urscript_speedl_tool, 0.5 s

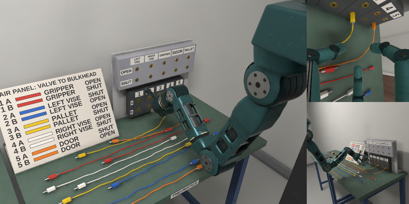R 93 631 1049, 21 57 79, 91 -42 6, 52, tips 0 -35 152, 30 17 152, -30 17 152. Base. Camera 739, 2 50 86, 100 -5 0

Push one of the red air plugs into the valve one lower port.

speedl(in_tool([-0.040, -0.032, -0.059, -0.83, -0.46, 0.67]), a=5)
rq_move(164)
set_thumb([0.000, 0.000, 0.000])
set_index([0.000, 0.000, 0.000])
set_middle([0.000, 0.000, 0.000])
set_base([0.000, 0.000, 0.000])
